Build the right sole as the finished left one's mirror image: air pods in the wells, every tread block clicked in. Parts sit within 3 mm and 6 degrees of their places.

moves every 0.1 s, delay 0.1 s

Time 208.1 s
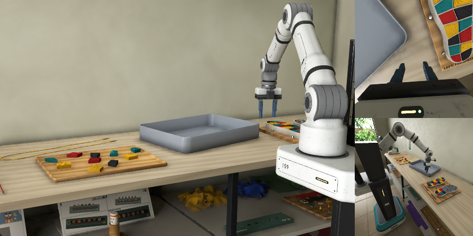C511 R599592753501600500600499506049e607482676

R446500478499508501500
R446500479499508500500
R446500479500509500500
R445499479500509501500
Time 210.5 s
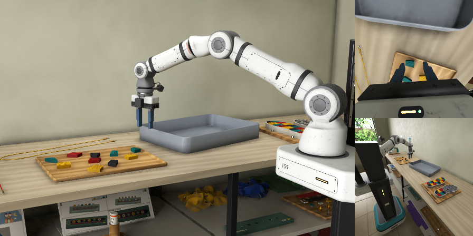C511 R465596703501600500579500438049e539511653

R486525495500507501500
R493520498500505501500
R497513500
R499508500500501501500
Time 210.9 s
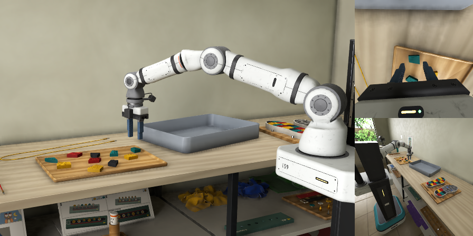C511 R457606700501600500572500431049e534522653

hold
hold
hold
hold
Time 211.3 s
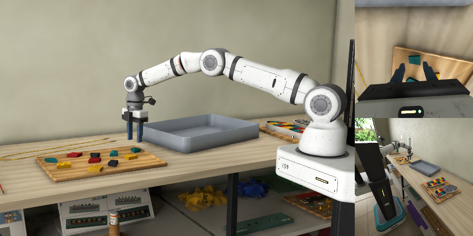C511 R457608700500600500571500430049e533523653

R501508500
R502516500500501499500
R502520500
R501518499
R501513499
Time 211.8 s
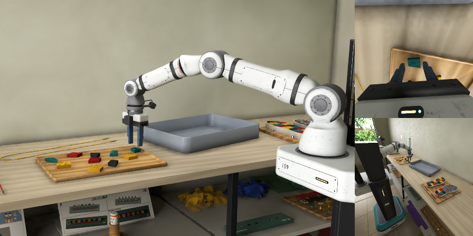C511 R458613700501600500571500429049e533526653

R500508500
hold
R500501500
hold
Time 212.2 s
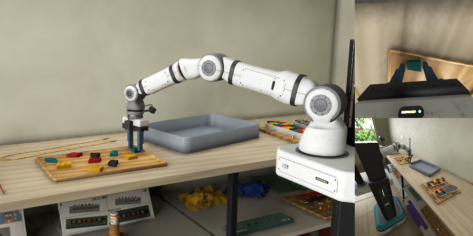C511 R458617700501600500571500429049e532528653

hold
R500500500500500500485
hold
hold
hold
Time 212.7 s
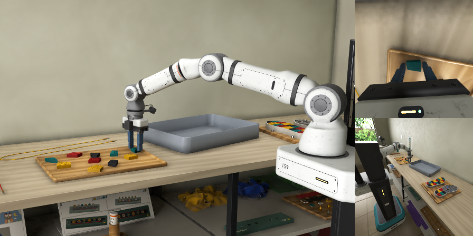C511 R458617700501600500571500429042e532528653

hold
hold
R501488500500500500496
R503475501
R507461503500497501500
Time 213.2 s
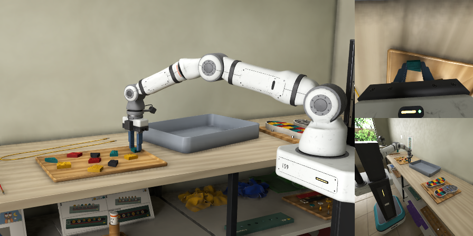C511 R458615700501600500571500429036e533525653

R513455506499494500500
R523456511499491500500
R533464515500489500500
R541475518500488500500
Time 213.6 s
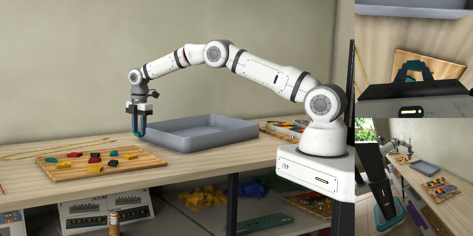C511 R463599702500600500576500435036e538514653

R542485518500489499500
R528494512500493499500
R512498505
hold
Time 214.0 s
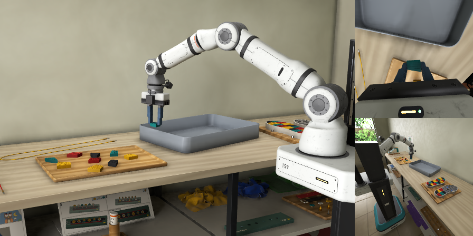C511 R479592709500600500585500447036e547500655

hold
B499500500
B492500500
B480500500
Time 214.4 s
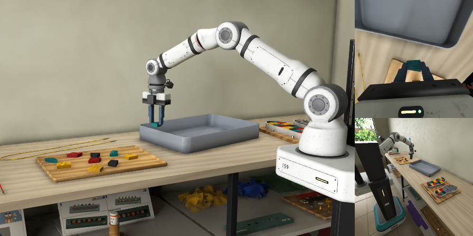C511 R479592709500600500585500447036e547500655

B468500499
B461500499
B460500499
B465500499
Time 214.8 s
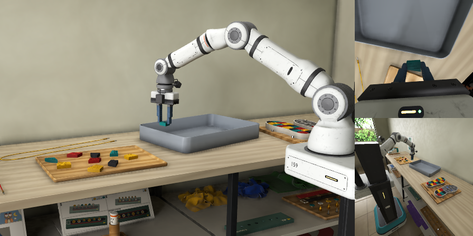C511 R489592714500600500585500447036e557500661

B476500498
hold
hold
hold
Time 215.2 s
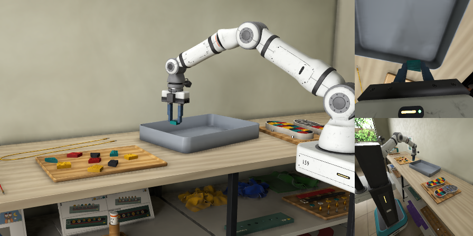C511 R498592719500600500585500447036e566500666

hold
hold
hold
R510500504 B500500500
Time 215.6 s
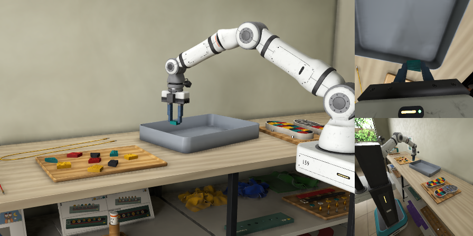C511 R498592719500600500585500447036e566500666

R521500509500499500500
R534499516500497501500
R542500519500495500500
R549500522500493500500
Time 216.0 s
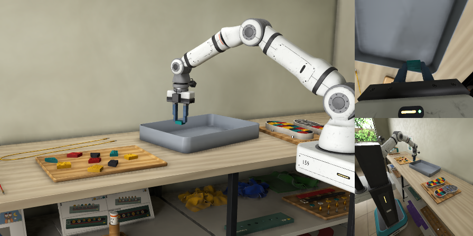C511 R505592722500600500586500448036e571496667

R553499523500491499500
R555499524500490499500
R555500524501490499500
R554500524501490500500
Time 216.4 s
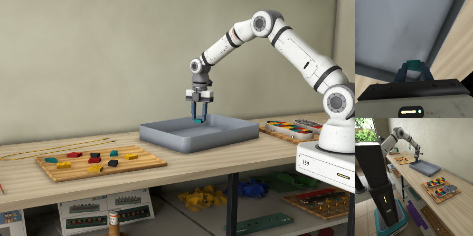C511 R526592731500600500591500459036e582489671

R554500524500490500500
R554500525500490499500
R555500525500490499500
R555499524500490499500
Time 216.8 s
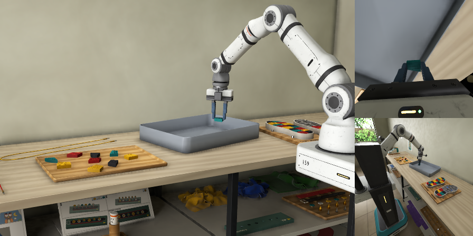C511 R549592741500600500596500473036e593484675

R555500524500491500500
R554500524500491500500
R554500524501490499500
R554499524501490499500
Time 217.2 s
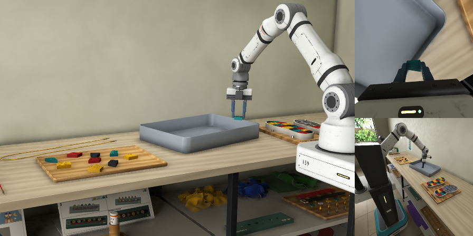C511 R571592751499600499599501486036e604482680

R554500524500490499500
R554500525500490500500
R554500524500490500500
R554500524501491499500
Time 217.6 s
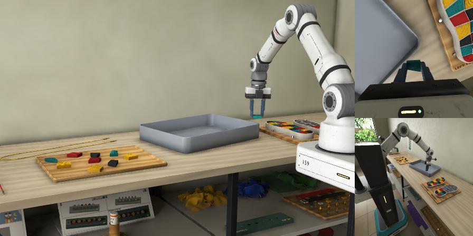C511 R597592762499600500600501503036e618484686

R555500524501490499500
R554500524500490499500
R554500524500490500500
R554500524500490500500
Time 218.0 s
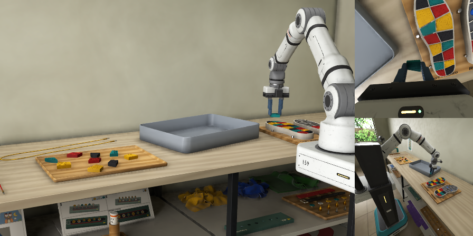C511 R616592770500600500599500515036e626487690

R555500524501490499500
R555500524501491499500
R554502524500491499500
R553505524500490500500
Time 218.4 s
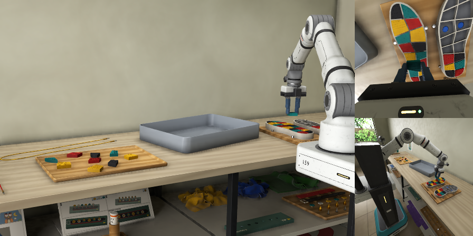C511 R639592780500600500596500529036e637493696

R551510523500490500500
R543516519501490500500
R532520514501491499500
R519520509501493499500
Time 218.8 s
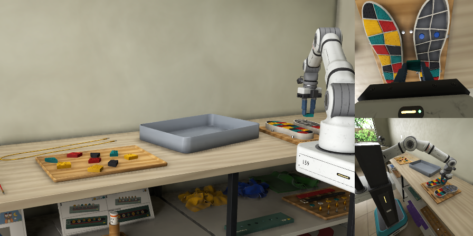C511 R660596789499600500591501542036e647505702

R510517505500494499500
R504513502
R501508500500498500500
R499503500
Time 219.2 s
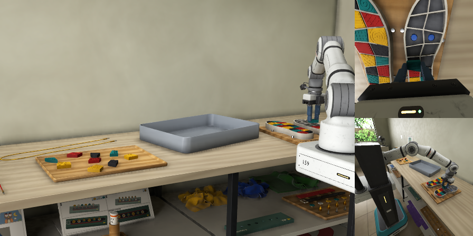C511 R665603791500600500587500550036e650512705

R499501500
hold
hold
hold
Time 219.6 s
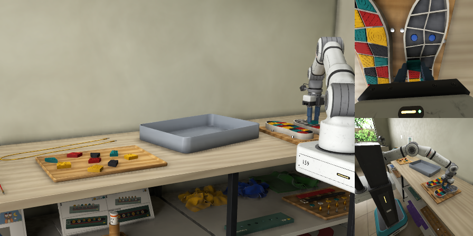C511 R665605791500600500586500550036e650513705

R500503500
R500506500
R500507500
R500506500
R500507500501501500505
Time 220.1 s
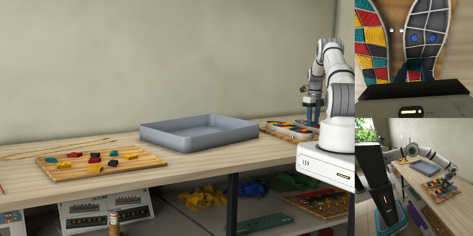C511 R665607791500600500586500550037e650514706

R500508500
R500506500500500500500
hold
hold
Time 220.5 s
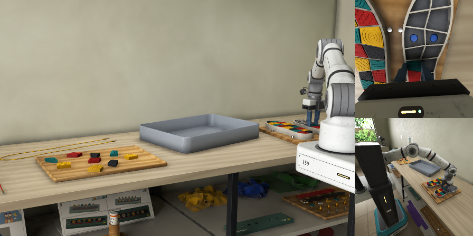C511 R665609791500600501587500550037e650515706

hold
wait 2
R500499500500500500510
R500499500500500500507
hold
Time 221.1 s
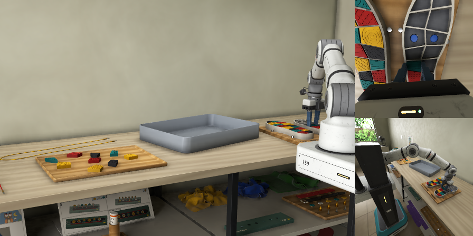C511 R665609791500600500587500550040e650515706

hold
R500498499
R500495499
R500494499
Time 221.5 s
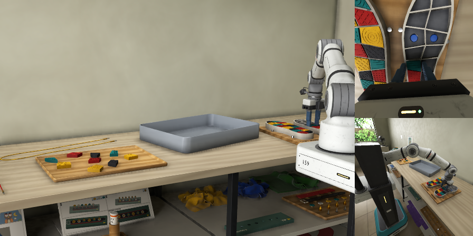C511 R665609791500600500587500550044e650515706

hold
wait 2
R500500501500500500469
hold
R500503500
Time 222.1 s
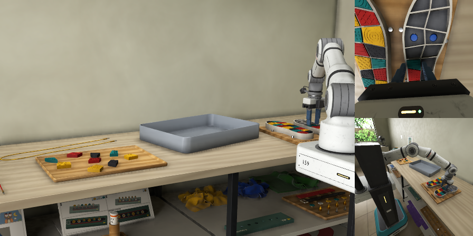C511 R665608791500600500587500550043e650514706

R500506500
R500510500
R500514500
R500515500
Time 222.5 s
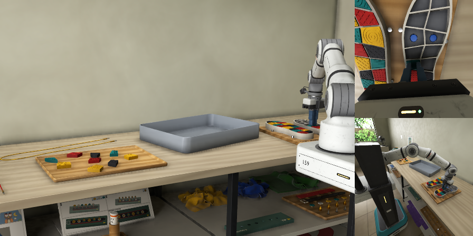C511 R666608791500600501587500550014e650515706

hold
hold
R499504500500500500538
R497493498500501500500
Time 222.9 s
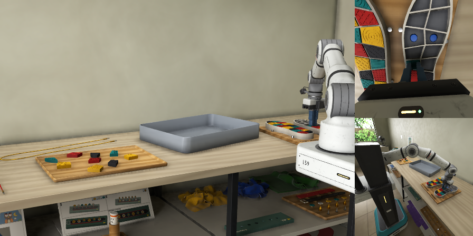C511 R666609791500600500587500550014e650515706

R490477494500503500500
R481462489500505500500
R469463482500507500500
R459472477500508500500
